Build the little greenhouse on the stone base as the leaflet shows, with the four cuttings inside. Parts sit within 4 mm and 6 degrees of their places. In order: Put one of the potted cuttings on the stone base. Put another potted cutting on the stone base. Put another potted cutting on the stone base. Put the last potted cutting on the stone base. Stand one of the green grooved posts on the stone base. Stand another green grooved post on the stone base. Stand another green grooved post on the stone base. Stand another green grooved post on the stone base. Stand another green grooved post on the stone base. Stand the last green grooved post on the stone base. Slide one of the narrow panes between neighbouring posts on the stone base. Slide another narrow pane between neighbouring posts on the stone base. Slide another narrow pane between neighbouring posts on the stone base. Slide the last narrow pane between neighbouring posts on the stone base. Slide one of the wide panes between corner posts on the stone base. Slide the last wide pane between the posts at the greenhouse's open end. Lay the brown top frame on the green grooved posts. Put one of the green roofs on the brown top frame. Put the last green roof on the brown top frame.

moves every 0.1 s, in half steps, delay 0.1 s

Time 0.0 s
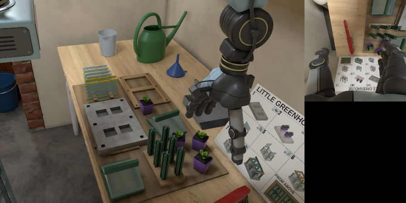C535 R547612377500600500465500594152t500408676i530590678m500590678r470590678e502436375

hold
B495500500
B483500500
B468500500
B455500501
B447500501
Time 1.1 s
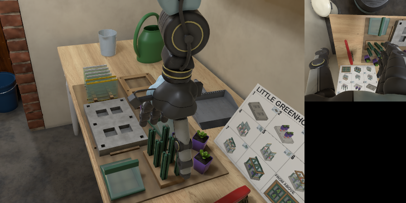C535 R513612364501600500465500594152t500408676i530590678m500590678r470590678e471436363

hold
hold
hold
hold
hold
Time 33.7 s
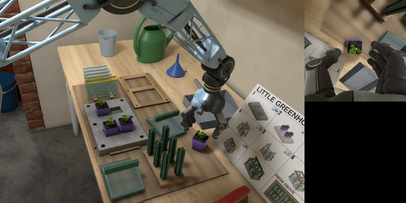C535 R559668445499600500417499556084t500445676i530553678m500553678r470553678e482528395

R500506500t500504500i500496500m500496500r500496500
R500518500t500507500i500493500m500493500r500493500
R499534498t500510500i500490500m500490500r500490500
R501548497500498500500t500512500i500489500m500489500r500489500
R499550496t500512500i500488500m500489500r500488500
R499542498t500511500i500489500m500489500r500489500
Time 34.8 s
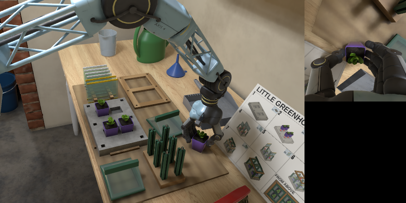C535 R559681444499600500417499555051t500461676i530535678m500536678r470535678e486536397

Rt500501500i500499500m500499500r500499500
Rt500501500m500498500r500499500
Rt500505499i500497500m500495499r500497500
Rt500510498i500495499m500493499r500495499
Rt500511498i500495499r500495499
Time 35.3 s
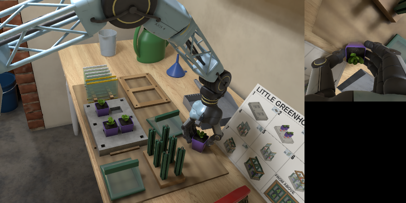C535 R559681444499600500417499555048t500464675i530532678m500535678r470532678e486536397

R500492500t500511498i500495499m500491498r500495499
R500478500t500510498
R494456502500504500500t500508498i500497499r500496499
R482432508500508500500t500507499i500498500m500494499r500497500
R462420519500512500500t500506499r500498500
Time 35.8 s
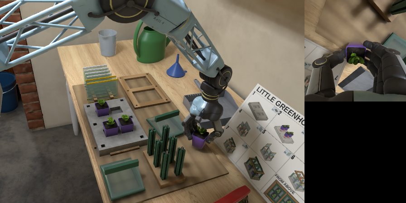C535 R558675444499600500418499557047t500465675i530531677m500535678r470530678e485533396

R443420532500516500500t500505499i500499500
R427434540501516502500m500495499r500499499
R416448546501516502500t500504499e447432531
R411460548501516502500r500499500
R408468551501516502500m500494499
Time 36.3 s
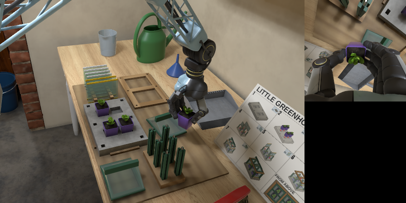C535 R541657454500600501427499568048t500464676i530531678m500535678r470531677e472514400

R408476551499516503500t500505499m500493499
R406482552499516503500
R404488552501516502500i500499500
R404494552501516502500m500494499
R406498552501516502500
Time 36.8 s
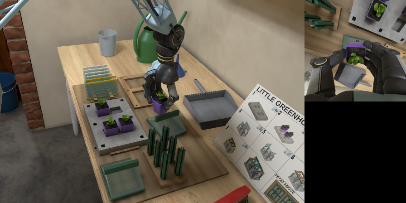C535 R516652467500600501438499578047t500464676i530531678m500535678r470531678e459501409

R404502552501516502500t500504499
R403508550501516502500
R406512552501516502500
R406520552501516502500
R408526551501516502500
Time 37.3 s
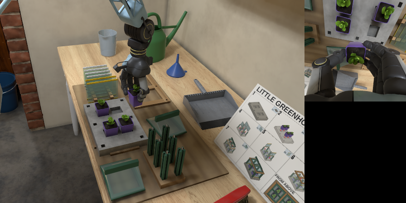C535 R490655481499600502450498587048t500464676i530531678m500535678r470531678e447496420

R416536546500516500500
R427548540500514500500
R447552529501512502500
R473542514
R492524503502504499500
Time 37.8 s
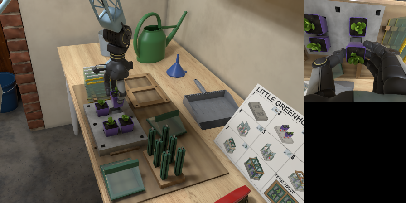C535 R472666491498600502462498592048t500464676i530531678m500535678r470531678e440499435

R498510501
R500500500
hold
hold
hold
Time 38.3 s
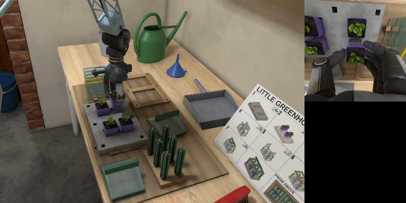C535 R471668491499600503463497593048t500464676i530531678m500535678r470531678e441501437

R498512501
R498524501
R500534500501498502500
R500536500
R500530500
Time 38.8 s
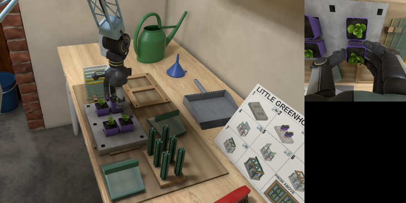C535 R471674492498600503462497593048t500464676i530531678m500535678r470531678e443504439

R500522500
R500512500
hold
R499500498
hold
Rt500503500m500496499
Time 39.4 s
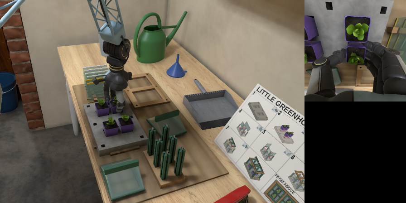C535 R471678492498600503462497593048t500464676i530531678m500535678r470530678e445507441

Rt500501500i500499500m500498500r500499500
R500498500t500499500i500501500m500501500r500501500
hold
R500498500t500499500i500502500m500501500r500502500
R500490500t500499500m500501500
R500478500t500497500i500503500m500503500r500503500
R499462498t500492500i500508500m500506500r500508500
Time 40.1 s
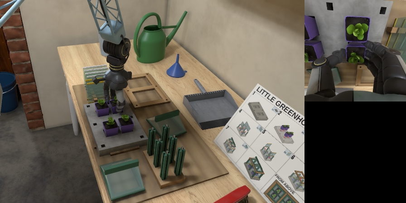C535 R471676492498600503462496593052t500462676i530533678m500537678r470532678e445506440

R499450498t500489500i500511500m500509500r500512500
R500442500t500488500i500513500m500510500r500513500
R500440500t500489500i500512500m500511500r500513500
R500452500t500492500i500510500m500508500r500510500e477472483
R500470500i500506500r500506500
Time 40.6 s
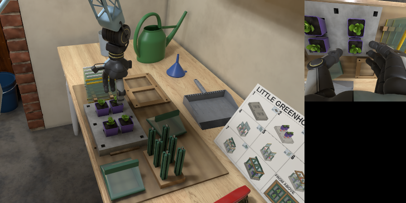C535 R471663492498600503462496592079t500448676i530549678m500550679r470549678e440498434

R501488502
hold
hold
Rt500497501i500504501m500502500r500504500
Rt500489503i500517501m500511502r500517500
Rt500478503i500543496m500523502r500543496
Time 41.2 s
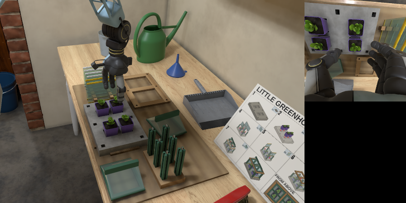C535 R471660492498600503462496593085t500445676i530554678m500553679r470554678e438496433

Rt500469500i500554487m500531499r500550490
Rt500474498i500546482m500524498r500542485
Ri500524487m500515497r500529483
Rt500492498i500513491m500506499r500519487
Ri500509493
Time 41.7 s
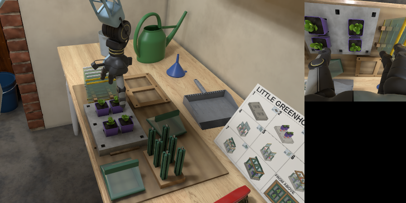C535 R471660492498600503462496593152t500411677i530615664m500588679r470613665e438496433

hold
R499496498t500502499m500496500r500501499
R499490498t500507500m500492500
R500480500t500509500m500490500
R502472499t500510499m500490499
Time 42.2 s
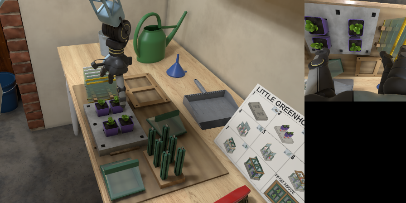C535 R471659492498600503462496593151t500411676i530624657m500586679r470624657e438495432

R507466489t500509499m500490499
R512466475t500508499m500490499
R522468461t500507500m500490500
R530470452t500506500m500490500
R534476444501500502500t500507500m500489501
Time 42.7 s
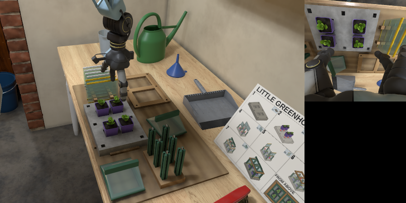C535 R474651487498600503462496592121t500425676i530624657m500569678r470625657e436490426

R535480441t500508500m500489501
R534484440t500508500m500489500
R534486440502500499500t500509500m500489500
R535488441t500509500m500489500
R536490439t500509500m500489500
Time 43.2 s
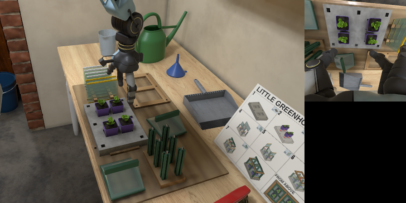C535 R483646472498600504462495592094t500435676i530624657m500552678r470625657e438486413

R536492439501502502500t500509500m500489500
R534492440t500509500m500488500
R536492439t500509500m500488500
R536494439t500509500m500488500
R537498441500500500500t500510500m500494500
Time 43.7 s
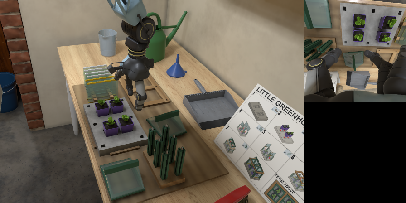C535 R492643456497600505463494593064t500448676i530624657m500535678r470625657e440484402

R536500439t500511500m500494500
R536500439t500512500m500496500
R536500439500500500500t500512500
R535504441t500513500
R532508445502500499500t500503499m500495499
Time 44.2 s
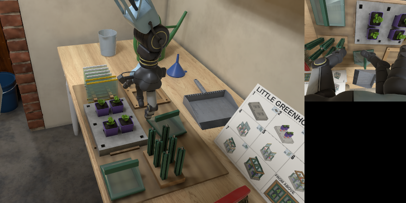C535 R502643440497600506463494593039t500463676i530624657m500526678r470625657e444485393

R527512455t500509497i500496504m500484495r500495504
R520516466t500503500i500501499m500501500r500501500
R512518481t500504499i500500499m500499499r500501500
R506516492t500501501i500502498m500508502r500502498
R501508497
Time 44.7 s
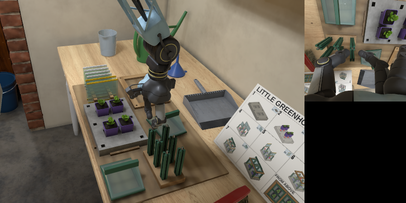C535 R509647429497600507463493592025t500472675i530623658m500520677r470625657e448487387

Rr500501499
Rr500503497
R500500500r500503497
Rr500505496
R502506499r500503497
R503516497r500505496
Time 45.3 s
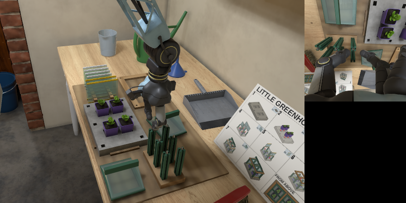C535 R509648429498600507463493592028t500473676i530625657m500524678r470621660e449488387

R505528496r500504496
R503540497
R502540499
R500534500r500503497
R500522500500500500500
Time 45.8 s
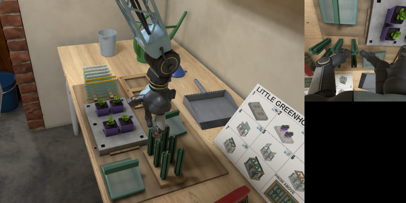C535 R510657428497600507463493592028t500473676i530625657m500524678r470621660e454492388

hold
Rr500503497
hold
hold
R500502500t500503500m500497500
Rt500505500m500496500r500505496
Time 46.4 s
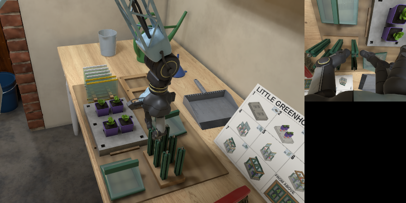C535 R510658428497600507463493592028t500473676i530625657m500524678r470620661e456494389

Rt500505500m500496500
Rt500505500m500496500
Rt500505500m500496500
Rt500505500m500496500
Rt500504499i500499501m500493498r500499501
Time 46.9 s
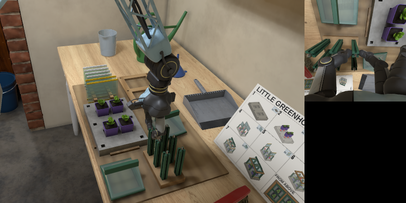C535 R510659428497600507463493592018t500479676i530625657m500520678r470624657e456494389

Rt500512495i500494505m500480491r500496504
Rt500519491i500493506m500469485r500493506
Rt500518492i500492506m500472487r500492507
R500492500t500518492i500492506m500472487r500492506
R500478500i500492506r500492506
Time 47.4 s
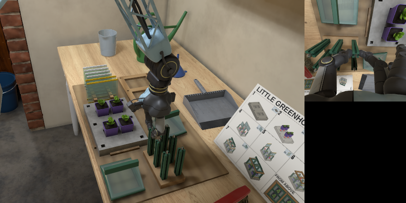C535 R510659428497600507463493592013t500481675i530617663m500518677r470617663e456494389

R500460500i500492505r500492506
R498444501i500492505r500492505e465470495
R489432510i500492505r500495503e451462498
R471422527i500492505e440456504
R454424544i500492504r500496502
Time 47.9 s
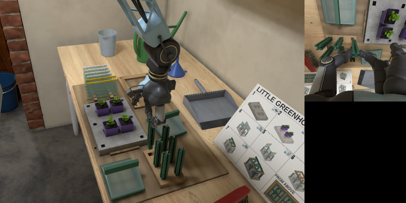C535 R508645430497600507463493592013t500481675i530604672m500518677r470606671e449487388

R442434558
R432448568i500495502r500495503
R429458571i500496502r500495502
R425466570
R424472573
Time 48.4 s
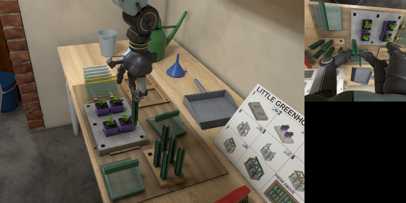C535 R491630446498600507463493593013t500481675i530595676m500518677r470599675e432477392

R422478576r500496502
R422482576
R425486577
R422490576
R422494576
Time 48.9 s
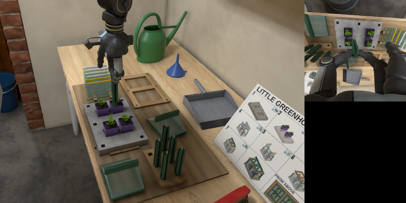C535 R471625466498600506463493593013t500481675i530594677m500518677r470595676e421473399

R422498576
R423504577
R423512577500500500500
R424522575
R427532570
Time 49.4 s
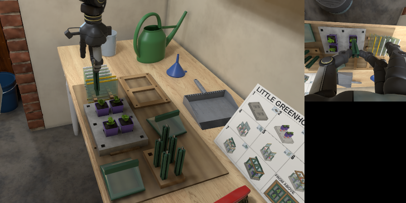C535 R450626486498600506463494593013t500481675i530594677m500518677r470595677e416474409

R443544556
R466556535
R484556516
R495546504
R499528498
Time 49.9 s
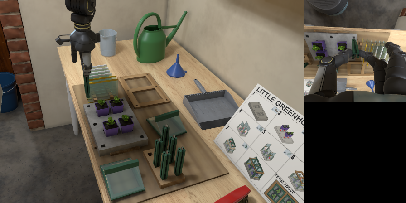C535 R439639497497600506463494593013t500481675i530594677m500518677r470595677e418480423

hold
hold
hold
hold
R498512501
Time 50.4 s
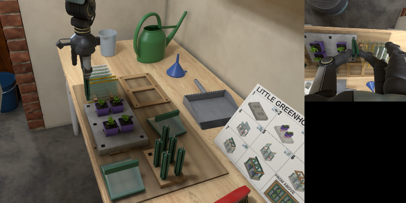C535 R439642497497600506463493593013t500481675i530594677m500518677r470595677e420481425

R498524501
R498532501
R498534501
R498530501
R498526501
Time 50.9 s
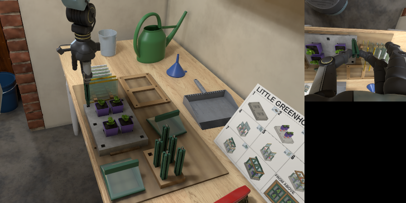C535 R438649497497600506463493593013t500481675i530594677m500518677r470595677e422484429

R499526498
R501528496503500501500
R501528496
R501522497
R500512500
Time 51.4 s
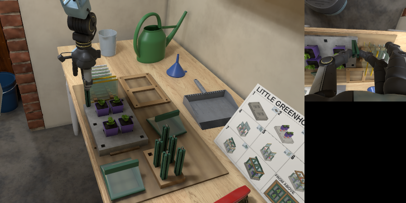C535 R439656497497600507463492592013t500481675i530594677m500518677r470595677e425488433

hold
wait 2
R500498500t500514495m500478491
Rt500505498m500492497
R500498500t500499500m500500501
R500496500m500501500
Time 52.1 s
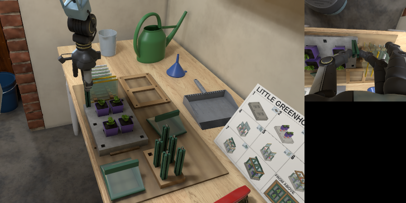C535 R439657497497600507463492592014t500481675i530594677m500518678r470595677e426489433

R500484500t500499500
R501468497m500500499
R514444487t500497499m500502499
R531428474t500494500i500510495m500505500r500510495
R555434456t500494500i500519490m500505500r500517491
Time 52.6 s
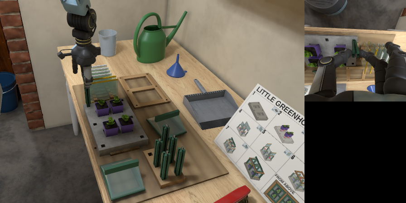C535 R440650496497600507463492592019t500478675i530594677m500521678r470595677e424485428

R573450443i500523486m500503500r500521487e503476435
R586466436t500498500r500518487
R589474433i500509492r500512491
R588484431i500507494r500508493
R590492431i500506495
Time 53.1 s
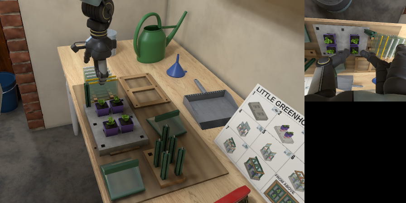C535 R458637481497600508463492592029t500473675i530619662m500525678r470620661e426479411

R588498431r500502498
R590500431r500505496
R591504433r500505496
R588508431
R589510433
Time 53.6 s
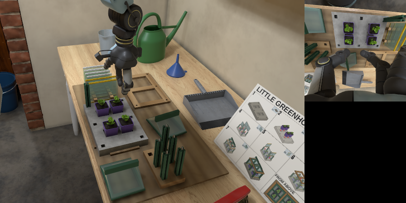C535 R482637463496600508463492592029t500473675i530625657m500525678r470624658e435481400

R588514431
R588518431
R588522431
R587526434
R582532438
